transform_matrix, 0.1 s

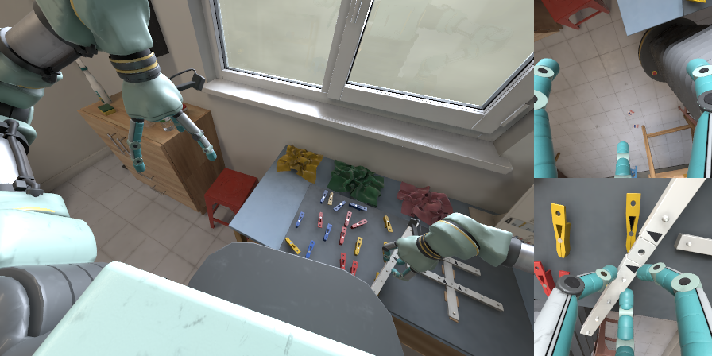R 366 -319 71, 2 5 -100, -53 -84 -6, 26, tips 0 -16 149, 19 14 147, -18 15 148. L 339 299 419, 0 0 -100, 0 -100 0, 142, tips 0 82 147, 71 -41 147, -71 -41 147. Base. Camera 99 22 679, 62 18 -76, 28 -96 0
right matrix: 0.845 -0.535 0.023 0.366 -0.535 -0.843 0.051 -0.319 -0.008 -0.056 -0.998 0.071; gripper: 0.026; thumb: 0.000 -0.016 0.149; index: 0.019 0.014 0.147; middle: -0.018 0.015 0.148
left matrix: 1.000 0.000 -0.001 0.339 0.000 -1.000 -0.002 0.299 -0.001 0.002 -1.000 0.419; gripper: 0.142; thumb: 0.000 0.082 0.147; index: 0.071 -0.041 0.147; middle: -0.071 -0.041 0.147
base: 0.000 0.000 0.000

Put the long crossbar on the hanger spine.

right matrix: 0.638 -0.770 0.021 0.348 -0.770 -0.637 0.031 -0.356 -0.011 -0.036 -0.999 0.071; gripper: 0.012; thumb: 0.000 0.001 0.141; index: 0.016 0.004 0.145; middle: -0.017 0.006 0.146
left matrix: 1.000 0.000 -0.001 0.339 0.000 -1.000 -0.001 0.299 -0.001 0.001 -1.000 0.419
